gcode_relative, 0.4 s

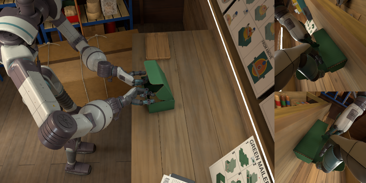R 635 -125 109, 99 1 -14, -1 100 -1, 12, tips 22 35 153, 23 79 154, 9 54 85. L 587 52 109, 87 47 -14, -48 88 -1, 25, tips 22 -35 153, 34 -79 154, 9 -80 154. Base. Camera 693 -1173 1278, -9 68 -73, 100 7 -5

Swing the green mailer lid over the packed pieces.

T1 G91 G1 X-8.0 Y-53.8 Z30.2 A0.0 B0.5 C-0.5 S15.5
T1 M100 (thumb) -0.3 -2.2 -0.3
T1 M100 (index) 0.4 2.9 0.3
T1 M100 (middle) 0.0 -0.6 7.2
T2 G91 G1 X-31.4 Y47.6 Z36.3 A-0.5 B0.5 C0.3 S39.2
T2 M100 (thumb) 0.1 8.3 -0.1
T2 M100 (index) 0.0 -8.9 0.0
T2 M100 (middle) 0.1 -7.7 0.7
